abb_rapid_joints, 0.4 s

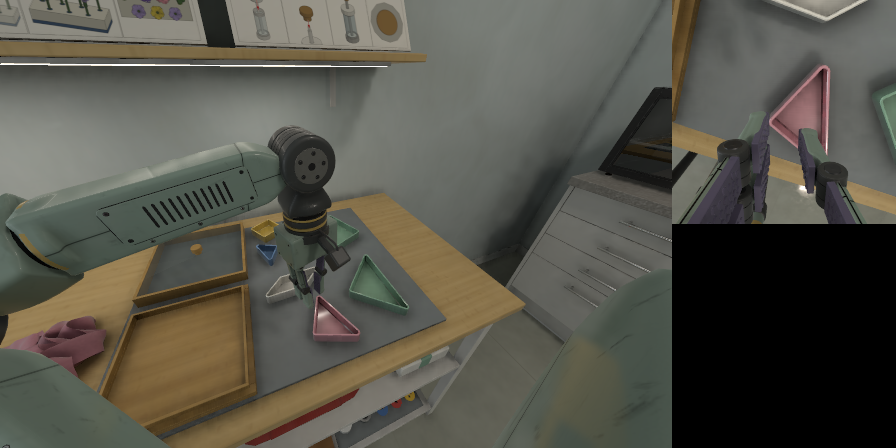R joints -40 115 58 126 51 98 77, 482 -169 138, 0 1 -100, 12 -99 -1, 22. Torso joints 576. Base. Camera 229 -50 473, 68 -47 -56, -57 -82 0
MoveAbsJ [-40.4,114.9,58.5,125.9,51.2,98.3,77.5], vmax, fine, tool0;
g_MoveTo 21.6;
Set_torso [575.6];
Set_base [0.0,0.0,0.0];

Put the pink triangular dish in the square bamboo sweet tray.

MoveAbsJ [-28.4,110.4,66.6,127.7,59.6,94.9,65.5], vmax, fine, tool0;
g_MoveTo 17.3;
Set_base [-0.1,0.2,0.0];
